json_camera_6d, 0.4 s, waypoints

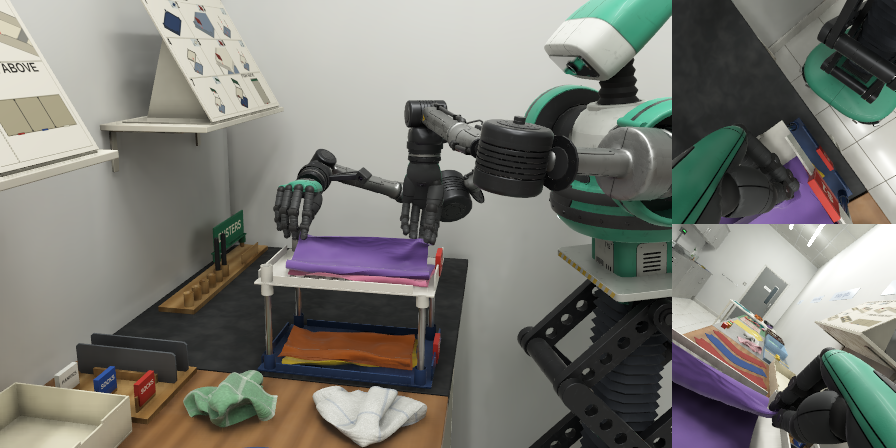R -64 18 1256, -13 92 -38, -18 -40 -90, 0, tips 13 43 125, 21 51 126, 4 50 125, -13 47 122, -28 49 109. L 169 23 1219, -12 90 -41, -16 -43 -89, 0, tips 12 -47 124, 21 -49 125, 3 -50 126, -13 -47 122, -27 -49 109. Base. Camera 556, 0 -97 -25
{"right": {"position": [-0.064, 0.018, 1.256], "rotation": [0.975, 0.044, -0.218, -0.183, -0.399, -0.898], "gripper": 0.000, "thumb": [0.013, 0.043, 0.125], "index": [0.021, 0.051, 0.126], "middle": [0.004, 0.050, 0.125], "ring": [-0.013, 0.047, 0.122], "little": [-0.028, 0.049, 0.109]}, "left": {"position": [0.169, 0.023, 1.219], "rotation": [0.980, 0.044, -0.196, -0.159, -0.430, -0.889], "gripper": 0.000, "thumb": [0.012, -0.047, 0.124], "index": [0.021, -0.049, 0.125], "middle": [0.003, -0.050, 0.126], "ring": [-0.013, -0.047, 0.122], "little": [-0.027, -0.049, 0.109]}, "base": [0.000, 0.000, 0.000]}

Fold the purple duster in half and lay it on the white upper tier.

{"right": {"position": [-0.063, 0.030, 1.266], "rotation": [0.976, 0.048, -0.211, -0.169, -0.440, -0.882], "gripper": 0.000, "thumb": [0.016, 0.059, 0.119], "index": [0.020, 0.041, 0.122], "middle": [0.005, 0.046, 0.123], "ring": [-0.013, 0.047, 0.122], "little": [-0.028, 0.049, 0.109]}, "left": {"position": [0.170, 0.037, 1.229], "rotation": [0.980, 0.046, -0.195, -0.152, -0.464, -0.873], "gripper": 0.000, "thumb": [0.016, -0.063, 0.118], "index": [0.020, -0.040, 0.121], "middle": [0.005, -0.043, 0.123], "ring": [-0.013, -0.047, 0.122], "little": [-0.028, -0.049, 0.109]}, "base": [0.000, 0.001, 0.000]}
